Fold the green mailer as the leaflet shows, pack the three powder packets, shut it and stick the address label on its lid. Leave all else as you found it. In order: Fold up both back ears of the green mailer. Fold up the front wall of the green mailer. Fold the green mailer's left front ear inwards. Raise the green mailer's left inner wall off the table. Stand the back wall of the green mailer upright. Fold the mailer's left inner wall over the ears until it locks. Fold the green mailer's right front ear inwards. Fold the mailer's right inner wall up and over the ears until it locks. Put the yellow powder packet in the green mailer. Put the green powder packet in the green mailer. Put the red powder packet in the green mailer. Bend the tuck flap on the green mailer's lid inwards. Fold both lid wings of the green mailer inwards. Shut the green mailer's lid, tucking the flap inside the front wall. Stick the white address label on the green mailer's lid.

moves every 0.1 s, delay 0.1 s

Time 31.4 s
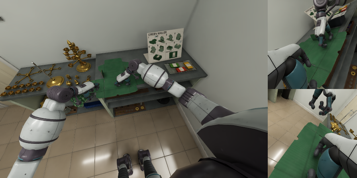C556 R474671379499600504401500484027t524525633i525591635m508554593e588624317 L422654346506599512458514410028t524475633i525409635m509445593e378635212

L497503498498499501500
hold
hold
hold
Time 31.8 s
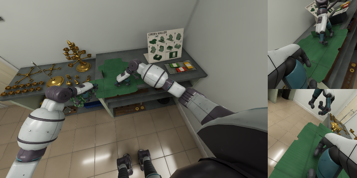C556 R474671379499600504401500484027t524525633i525591635m508554593e588624316 L421654344505599510460511409028t524475633i525409635m509445593e377635211

hold
L500500499
L500500498
hold
R500501499
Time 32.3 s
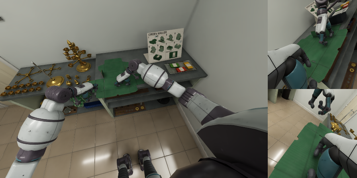C556 R474671379499600503401500484027t524525633i525591635m508554593e588624316 L421654344505599510460511409028t524475633i525409635m509445593e377635211

hold
hold
R494498509 L516506500507501501500t500497500i500503500
R487495519500501500500 L532511499514501501500t500495500i500505500
R480493527 L539514498517501501500
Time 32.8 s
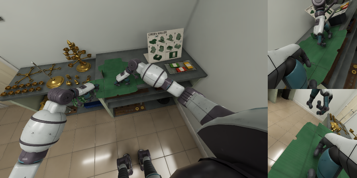C556 R472671381499600503401499484027t524525633i525591635m508554593e587623317 L426656344504599517459517410026t524474633i525410635m509445593e378636209

R477493532500502500500 L538512499518502502500t500496500i500505500
R475494537 L537514500518501502500i500503500
R475499540 L535517501518500501500
R476503538 L533521503518499501500
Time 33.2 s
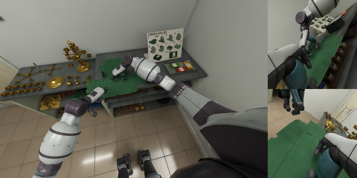C556 R462668396499600502401499486027t524525633i525591635m508554593e573620326 L442661345503591541457539418018t524469633i525416635m509445593e393644198

R480508533 L531525504519497502500i500503499m500501499
R488514522 L527527505518496502500t500501500i500501500
R495519510 L524525507515496501500
R500519502 L516518513510498501500t500497499i500503499m500500498
